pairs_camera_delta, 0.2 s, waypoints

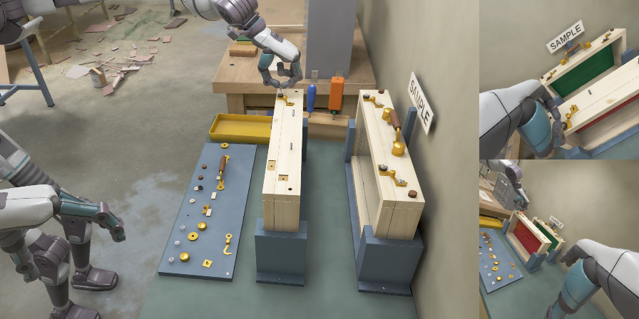R -253 134 564, 33 67 67, 88 -48 4, 119, tips 21 -14 152, 30 130 154, 6 130 155. L 119 -207 1073, 6 78 62, -99 -4 15, 0, tips 24 -45 133, 27 -68 135, 9 -55 83. Base. Camera 783, -6 -78 -62

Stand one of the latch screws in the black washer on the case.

R: position x=+0 y=+1 z=+0 thumb thumb_x=+0 thumb_y=+0 thumb_z=+0 | L: position x=+0 y=+1 z=+1 rotation rx=-0.1 ry=-0.1 rz=+0.0 thumb thumb_x=+1 thumb_y=-3 thumb_z=-1 index index_x=+0 index_y=+3 index_z=-1 middle middle_x=+0 middle_y=+0 middle_z=+0 | base forward=+0 left=+0 turn_left=+0.0
